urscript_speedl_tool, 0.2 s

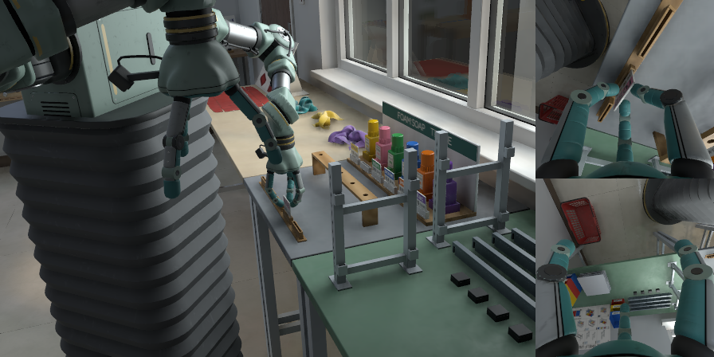R -94 220 625, 0 100 0, 43 0 90, 142, tips 0 -82 147, 71 41 147, -71 41 147. L 0 574 1264, 0 100 0, 28 0 96, 20, tips 0 18 146, 16 -9 147, -16 -9 146. Base. Camera 620, -3 37 93, 100 9 0

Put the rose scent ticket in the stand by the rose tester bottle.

speedl(in_tool([0.000, 0.000, 0.000, 0.00, 0.00, 0.00]), a=5) # right
rq_move(0) # right
set_thumb([0.000, 0.000, 0.000]) # right
set_index([0.000, 0.000, 0.000]) # right
set_middle([0.000, 0.000, 0.000]) # right
speedl(in_tool([0.000, 0.000, 0.000, 0.00, 0.00, 0.00]), a=5) # left
rq_move(234) # left
set_thumb([0.000, -0.021, 0.000]) # left
set_index([-0.029, 0.016, 0.000]) # left
set_middle([0.018, 0.007, 0.000]) # left
set_base([0.000, 0.000, 0.00])
